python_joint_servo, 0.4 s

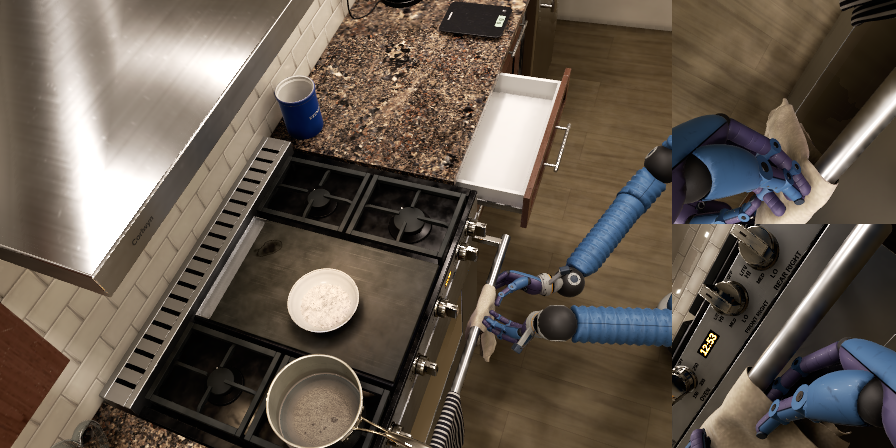R joints 27 14 -33 68 94 42 26, 930 -184 725, 91 37 20, 38 -93 0, 7, tips 15 32 144, 23 55 142, 6 54 142, -10 53 138. L joints 57 1 -39 48 54 -66 146, 995 -117 773, 48 -83 -29, 21 -21 95, 0, tips 13 -43 142, 23 -43 142, 6 -49 143, -10 -42 138. Torso joints 367. Camera 1418 565 2310, -9 -61 -79, -92 36 -17
right.servo_j([0.473, 0.236, -0.580, 1.193, 1.634, 0.741, 0.460])
right.gripper.move(0.007)
right.move_thumb(0.015, 0.032, 0.144)
right.move_index(0.023, 0.055, 0.142)
right.move_middle(0.006, 0.054, 0.142)
right.move_ring(-0.010, 0.053, 0.138)
left.servo_j([0.991, 0.011, -0.672, 0.831, 0.947, -1.148, 2.546])
left.gripper.move(0.000)
left.move_thumb(0.013, -0.043, 0.142)
left.move_index(0.023, -0.043, 0.142)
left.move_middle(0.006, -0.049, 0.143)
left.move_ring(-0.010, -0.042, 0.138)
torso.move(0.367)

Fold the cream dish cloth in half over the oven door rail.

right.servo_j([0.470, 0.238, -0.579, 1.200, 1.635, 0.741, 0.457])
right.gripper.move(0.000)
right.move_thumb(0.015, 0.037, 0.143)
right.move_index(0.023, 0.049, 0.142)
right.move_middle(0.006, 0.049, 0.142)
right.move_ring(-0.010, 0.046, 0.138)
left.servo_j([0.992, 0.010, -0.672, 0.828, 0.948, -1.147, 2.545])
left.move_thumb(0.017, -0.059, 0.139)
left.move_index(0.020, -0.035, 0.138)
left.move_middle(0.006, -0.042, 0.140)
